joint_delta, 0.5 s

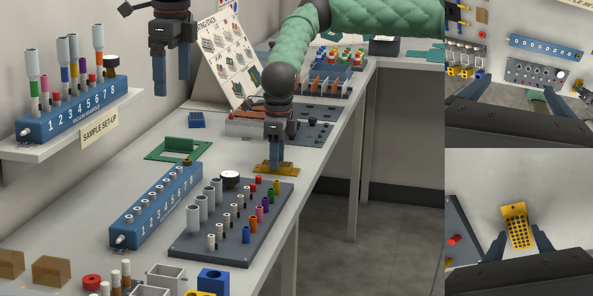R joints 89 18 -99 113 -95 82 -86, 594 119 26, 0 0 -100, 3 -100 0, 53. L joints -21 121 21 102 118 -82 21, 693 556 329, 0 0 -100, 0 -100 0, 110. Torso joints 639. Base. Camera 195 1803 678, 29 -90 -34, -95 -31 0

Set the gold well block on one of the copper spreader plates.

R498499490498494491501500 L500499499501499501500500 T501 B500500500
